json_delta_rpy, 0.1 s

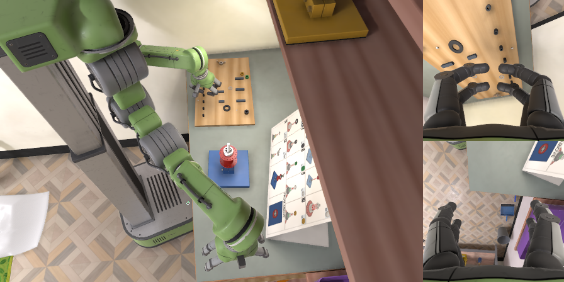R 191 -622 263, 0 0 -100, 98 -18 0, 126, tips 18 -74 147, 18 74 147, -18 74 147, -18 -74 147. L 377 61 89, 22 23 -95, -73 69 0, 13, tips 19 15 130, 18 -15 131, -18 -14 130, -18 14 130. Base. Camera 110 -768 1062, 16 51 -85, 92 -38 -5

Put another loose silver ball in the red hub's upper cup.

{"left": {"position": {"x": 3.7, "y": 21.4, "z": -11.6}, "rotation": {"roll": 1.0, "pitch": -0.8, "yaw": 0.8}}}
